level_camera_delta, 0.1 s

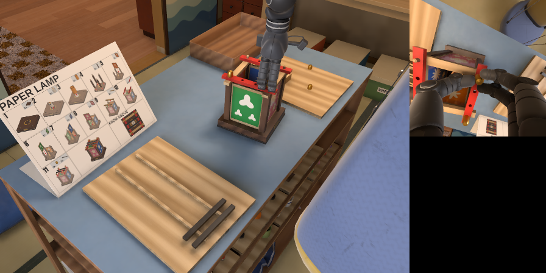R 194 584 865, 1 100 0, -31 0 -95, 4, tips 0 -15 158, 15 13 160, -15 9 159. Base. Camera 797, 0 68 74, 100 0 0

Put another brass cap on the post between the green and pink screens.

R500504500500500500496t500503498i500494497m500499500 B500500500
